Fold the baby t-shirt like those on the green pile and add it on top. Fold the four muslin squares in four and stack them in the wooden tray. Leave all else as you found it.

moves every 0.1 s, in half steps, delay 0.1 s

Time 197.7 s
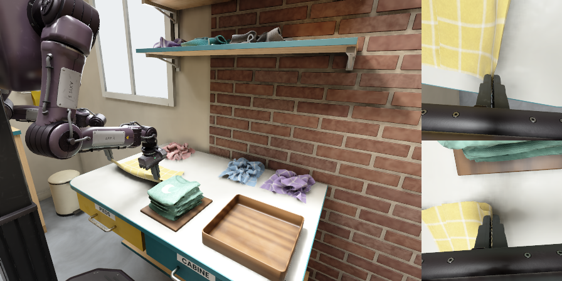C519 R441620463509599513444516419002e404543375 L368620514509599513445516418002e291541459

R489542485485500511500 L491542486485500511500
R494532490488500509500 L494534490488500509500
R497522493490500506500 L497522495490500506500
R497510495 L499510496495500505500
R499502498498500501500
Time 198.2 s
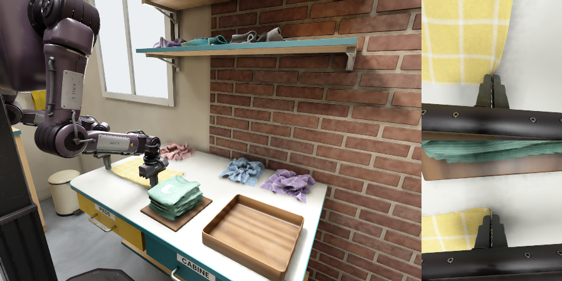C519 R439631460501600500443501418002e404544382 L365631510501600500444500417002e300544460

L499498498500500500500
hold
hold
R500502500500500500518 L500502498500500500518
R500502498500500500540 L499504498500500500540
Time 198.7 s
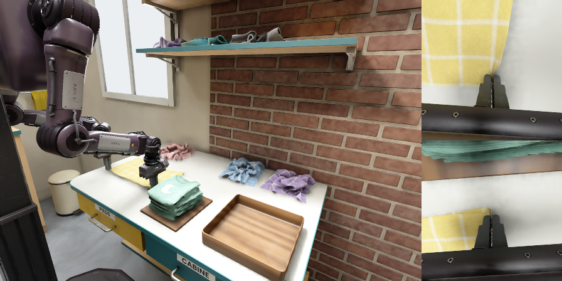C519 R439631459500600500443500418002e404545382 L365631510500600500444500417002e300544460

L498502500
R499500498
hold
hold
hold
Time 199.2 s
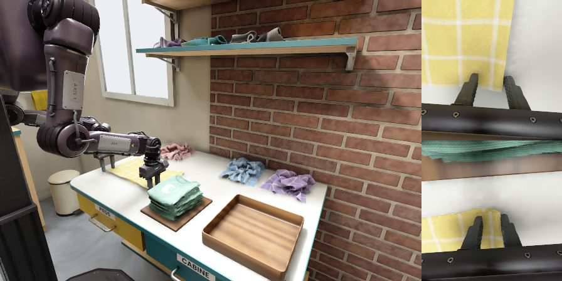C519 R439632459500600500443500418041e405545382 L365632510500600500444500417042e300544460

hold
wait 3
R502478500 L500478498
R503458503502500500500 L504458501
R506452508 L506450508
R513454515 L513452515
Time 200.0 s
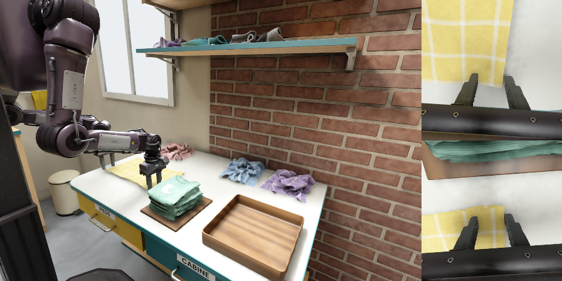C519 R440627460500600500443500418042e404544381 L366627510500600500444500417042e300544458

R523458532 L522460530
R532466546 L530468546
R541474561 L541474561
R546480568 L548478569
R543486563 L545486564
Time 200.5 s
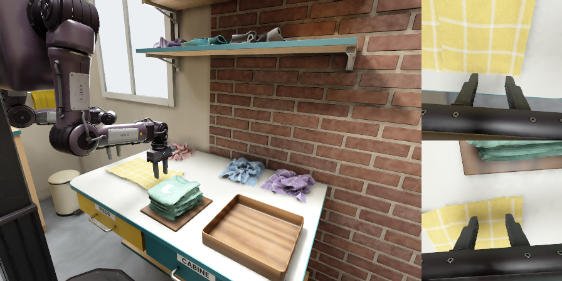C519 R447617471500600500443500418042e409546390 L373617521500600500444500417042e312546460

R536492549 L535494551
R519496525 L519496525
hold
R497498495 L497496495
hold
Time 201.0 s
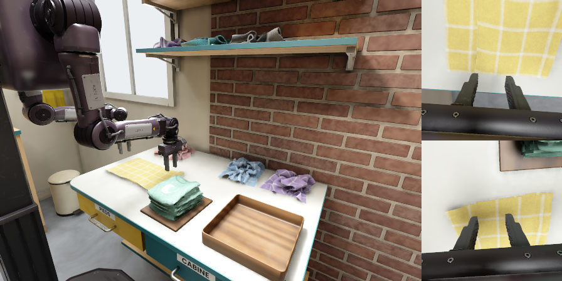C519 R455615482500600500443500418042e415547401 L381615532500600500444500417042e321546470

hold
hold
R501500502 L500500502
L500500500
hold
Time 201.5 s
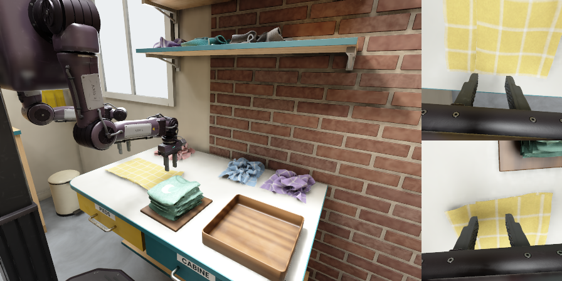C519 R455615482500600500443500418042e415547401 L381615533500600500444500417042e321546470

hold
hold
hold
R500510500 L500510500
R500522500 L500522502
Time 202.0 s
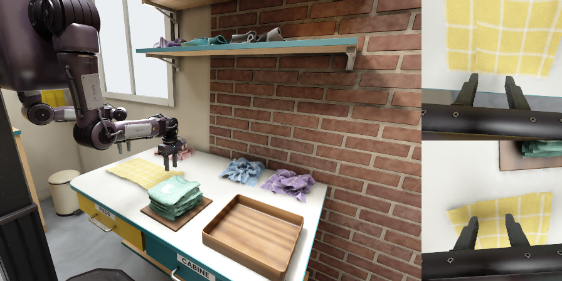C519 R455615482500600500443500418042e415547401 L381615532500600500444500417042e321546470

R500534500 L498534501
R500542500 L500540502
R500544500 L500544502
R500542500500498500500e503498521 L498544501
R500534500e501498521 L500534502
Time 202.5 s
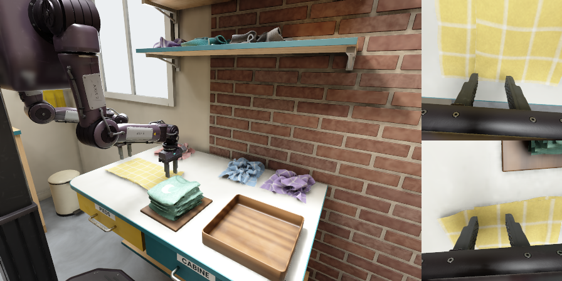C519 R455626483500600500443500418042e416546405 L381626533500600500444500417042e319545476

R500524500 L500524502
R498514500 L498512500
L499502498
R499498498
hold
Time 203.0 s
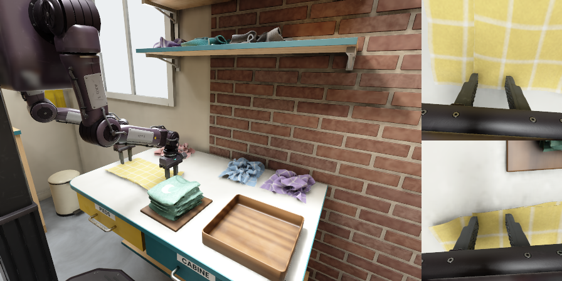C519 R455631483500600500444500417042e416546406 L381631534500600500444500417042e319545478

hold
hold
L499498498
R499498498 L499496496
hold
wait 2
